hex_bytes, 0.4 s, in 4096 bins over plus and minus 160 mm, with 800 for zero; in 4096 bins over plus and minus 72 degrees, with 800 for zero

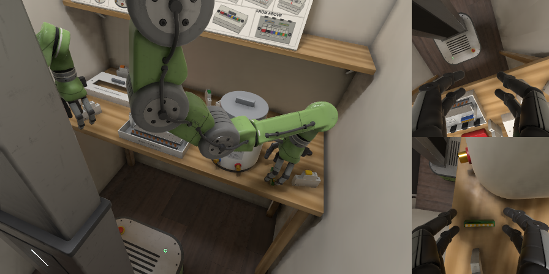R 280 617 524, -24 97 6, 17 -1 98, 83, tips 19 -50 147, 18 50 147, -18 50 147, -18 -50 147. L -374 524 620, 0 100 0, -73 0 68, 57, tips 18 37 146, 18 -36 147, -18 -37 147, -18 37 146. Base. Camera 1442, 6 68 73, 100 -8 0

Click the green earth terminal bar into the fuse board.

7F27DC84E8097FC81755D8008008008008008008008008008008008008008008008008008008AE800800800800800800800800800800800800800800800
